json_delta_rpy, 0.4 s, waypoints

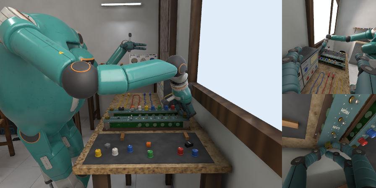R 601 -150 59, 29 40 -87, -44 86 25, 4, tips 0 -15 143, 12 15 145, -12 -3 142. L 368 293 340, 29 -96 -7, -96 -29 4, 126, tips 0 75 145, 12 -74 147, -12 -74 147. Base. Camera 425 -809 314, -1 97 -25, 100 1 -2

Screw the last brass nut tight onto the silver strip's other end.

{"right": {"position": {"x": -0.7, "y": 0.8, "z": -0.4}, "rotation": {"roll": 0.4, "pitch": -0.2, "yaw": 6.8}, "grip": 0.01, "thumb": {"thumb_x": 0.0, "thumb_y": 2.5, "thumb_z": -1.0}, "index": {"index_x": 0.0, "index_y": -1.5, "index_z": 0.0}, "middle": {"middle_x": 0.0, "middle_y": -0.1, "middle_z": 0.0}}, "left": {"position": {"x": 0.0, "y": 0.1, "z": -0.2}}}
